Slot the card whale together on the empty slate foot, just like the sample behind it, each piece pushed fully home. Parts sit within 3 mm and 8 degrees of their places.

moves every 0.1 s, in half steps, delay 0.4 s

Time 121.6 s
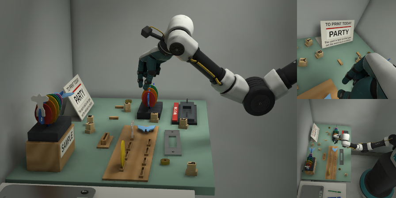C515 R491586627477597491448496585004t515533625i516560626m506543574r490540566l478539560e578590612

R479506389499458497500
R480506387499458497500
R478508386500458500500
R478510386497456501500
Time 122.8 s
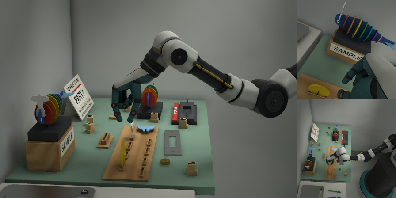C515 R479593563495597477402499518004t515533625i516560626m506543574r490540566l478539560e577583580

hold
hold
R503516499
R503536499t500506500i500494500
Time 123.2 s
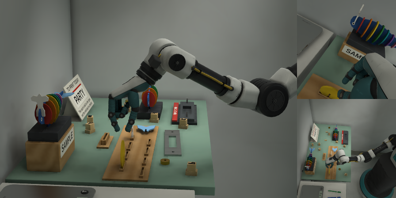C515 R478597558497597476400499509004t515533625i516560626m506543574r490540566l478539560e577582578

R503548499
R502540501t500506500i501493500
R502522501t500506499i501494499
Rt500503499i501496499
Rt500507497i501493497m500500498r500500498l501501498
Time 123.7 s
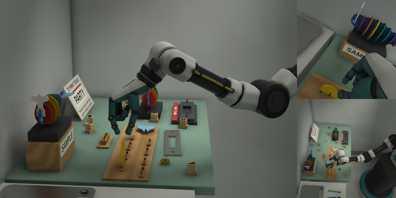C515 R478601558497597476400499509001t515535625i516558626m506543574r490540566l478539560e578584578

R503496499501500498500t500508497i501492497m500500497r500500497
R503484499t500509497i501491497m500500497l501501497
R503470503500504500500m500500497r500500497
R507458517499512502500t501508497m500500497r500500497l501500498
